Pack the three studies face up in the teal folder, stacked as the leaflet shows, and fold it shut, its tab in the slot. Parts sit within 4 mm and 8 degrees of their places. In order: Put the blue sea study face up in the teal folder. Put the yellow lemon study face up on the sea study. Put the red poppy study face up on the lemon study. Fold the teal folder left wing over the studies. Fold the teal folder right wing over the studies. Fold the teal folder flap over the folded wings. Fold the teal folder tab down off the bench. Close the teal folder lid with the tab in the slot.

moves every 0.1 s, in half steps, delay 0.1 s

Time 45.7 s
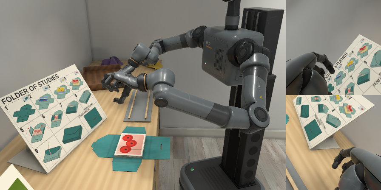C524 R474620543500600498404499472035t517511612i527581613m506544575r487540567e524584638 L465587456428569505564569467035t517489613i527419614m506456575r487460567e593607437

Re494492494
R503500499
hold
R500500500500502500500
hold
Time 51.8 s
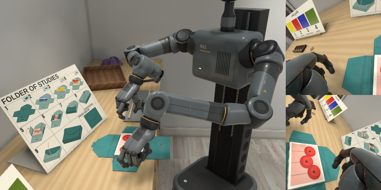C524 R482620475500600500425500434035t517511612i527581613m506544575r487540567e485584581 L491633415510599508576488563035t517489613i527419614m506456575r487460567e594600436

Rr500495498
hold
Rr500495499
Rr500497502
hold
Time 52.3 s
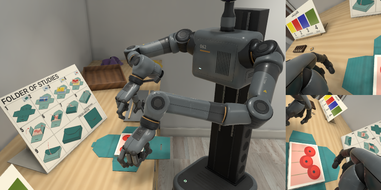C524 R482620475500600500425500434035t517511612i527581613m506544575r488533567e485584581 L491633415509599508576488563035t517489613i527419614m506456575r487460567e594600436

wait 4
L500500500
hold
hold
Lr500505498
hold
Lr500505499
Lr500503502
Lr500502502
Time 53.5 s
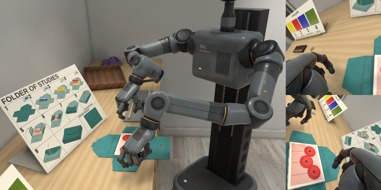C524 R482620475500600500425500434035t517511612i527581613m506544575r488533568e485584581 L491633415509599508576488563035t517489613i527419614m506456575r488467567e594600436

hold
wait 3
R500522500 L497528505500502500500
R501546498500498500500 L493552507500504500500
R501556498 L494546506
R501554498500498500500 L497526505
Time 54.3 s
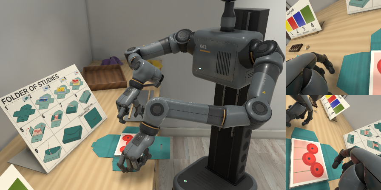C524 R482628475500600500425500433035t517511612i527581613m506544575r488533568e486587582 L490641416510599508578488562035t517489613i527419614m506456575r488467567e594603437

R503556499 L502510504
R503552499 L503504502e503496495
R501540498
R499524497
R500512500500498500500
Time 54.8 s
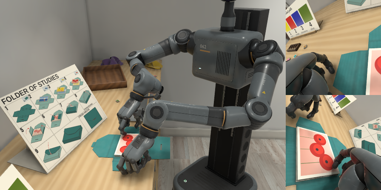C524 R482640474500600500426500433035t517511612i527581613m506544575r488533568e488592582 L490642416509599507578488562035t517489613i527419614m506456575r488467567e595602437

hold
L500504500
hold
hold
L499504504
L502504508
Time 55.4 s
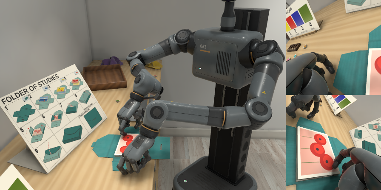C524 R482640475499600499426499432035t517511612i527581613m506544575r488533568e488592582 L490642417509599507578488562035t517489613i527419614m506456575r488467567e595603437

L501504513
L501502513
L501486510
L499472509i500501500
L497474508
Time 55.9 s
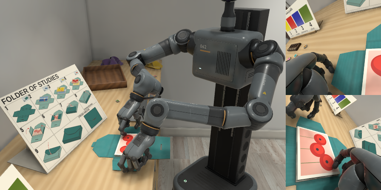C524 R482640474499600500426499432034t517511612i527580613m506544575r488533568e488592582 L491639418509599507577488563036t517489613i527416614m506456575r488467567e595602437

hold
hold
hold
L497490508
L500480512
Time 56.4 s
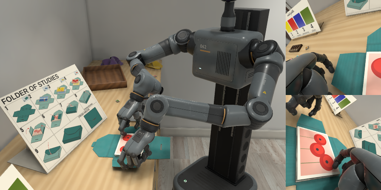C524 R482640475499600500426499432034t517511612i527580613m506544575r488533568e488592582 L491637419510599507577488563036t517489613i527416614m506456575r488467567e595602437

L499474516
L498472521
L499474523
L500476526
L500478529
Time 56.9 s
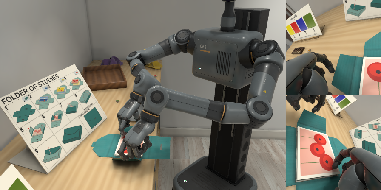C524 R482640475499600500426499432034t517511612i527580613m506544575r488533568e488592582 L491630423509599507577488563036t517489613i527417614m506456575r488467567e594601436

L502480533
L502482537
L504486538
L504494541
L502502540
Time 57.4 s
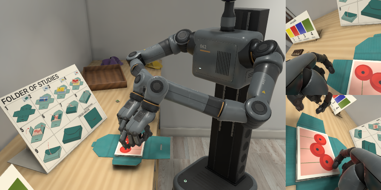C524 R482640475500600499426499432034t517511612i527580613m506544575r488533568e488592582 L492626434509599507578488562035t517489613i527418614m506456575r488467567e594602437

L501512527507500500500
L502524516514500500500
L503530509522500500500
L504530508528500497500
L503524507527500496500
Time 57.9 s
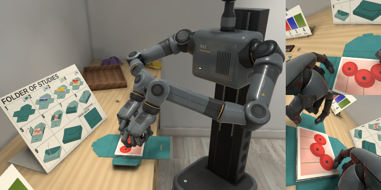C524 R482640475500600500426499432034t517511612i527580613m506544575r488533568e488592582 L493632439510597523577478559035t517489613i527418614m506456575r488467567e595606440

L503516507522502495500
L504512505519502496500
L504512505519500496500
L504516512518500495500
L505516518517500497500
